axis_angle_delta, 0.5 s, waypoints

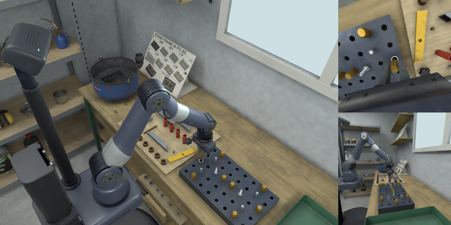R 506 -110 93, 0 0 -100, -1 100 0, 23. Base. Camera -157 -660 1169, 46 56 -68, 78 -63 1

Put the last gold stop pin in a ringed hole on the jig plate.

position: 0.0 0.0 -1.2; rotation: -0.03 0.51 -0.86 0.4; gripper: 0.0
base: 0.0 0.0 0.0
